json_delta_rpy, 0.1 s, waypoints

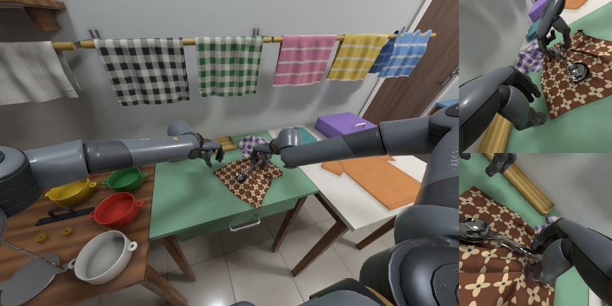R 594 -315 810, 1 1 -100, 97 24 1, 35, tips 17 21 124, 26 73 125, 6 72 125, -13 40 66. L 622 -110 856, 3 -5 -100, -49 87 -6, 31, tips 17 -23 124, 26 -70 125, 6 -70 125, -13 -40 66. Base. Head -17 40. Camera 131 -25 1319, 73 -23 -64, -30 -95 0

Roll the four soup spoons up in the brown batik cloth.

{"right": {"position": {"x": 6.1, "y": 1.6, "z": 1.1}, "rotation": {"roll": 0.0, "pitch": 0.0, "yaw": -0.6}, "grip": 0.42, "thumb": {"thumb_x": -0.2, "thumb_y": -2.1, "thumb_z": 0.0}, "index": {"index_x": 0.1, "index_y": 2.9, "index_z": 0.0}, "middle": {"middle_x": 0.0, "middle_y": 3.0, "middle_z": 0.0}, "ring": {"ring_x": -0.2, "ring_y": 0.0, "ring_z": -0.7}}, "left": {"position": {"x": 0.3, "y": -0.2, "z": -0.4}, "thumb": {"thumb_x": -0.2, "thumb_y": 1.0, "thumb_z": -0.1}, "index": {"index_x": 0.2, "index_y": -0.7, "index_z": 0.0}, "middle": {"middle_x": 0.0, "middle_y": -0.7, "middle_z": 0.1}, "ring": {"ring_x": -0.2, "ring_y": 0.0, "ring_z": 0.1}}, "head": {"pan": -0.2, "tilt": 0.0}}
